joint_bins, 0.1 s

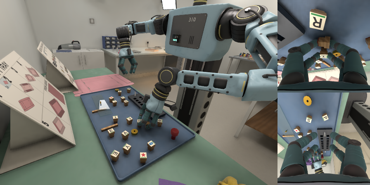R joints 64 78 -76 137 -90 70 56, 334 -180 152, 0 34 -94, -100 0 0, 30, tips 19 -23 131, 19 23 131, -19 23 131, -19 -23 131. L joints 45 53 -76 120 -137 68 129, 419 134 30, 30 -17 -94, 50 87 0, 21, tips 18 19 130, 19 -19 131, -19 -15 129, -19 15 129. Torso joints 727. Base. Camera 671 471 374, -49 -75 -44, -85 52 6

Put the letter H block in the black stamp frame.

128 128 128 128 128 128 128 68 128 128 128 128 128 128 128 128 128 128 128 128 128 128 128 128 128 128 128 15 128 134 131 128 118 135 128 120 134 128 136 134 128 128 128 128
